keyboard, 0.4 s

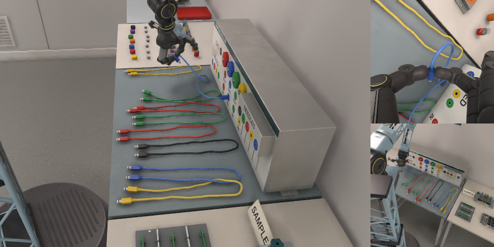R -25 611 1220, 15 91 39, 65 -39 65, 9, tips 0 -18 158, 30 103 174, 0 14 160, -30 94 176. Camera 1566, 2 62 79, 100 -3 0

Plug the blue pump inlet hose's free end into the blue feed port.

> d32 f3 w26 k2 q30 l24 x9
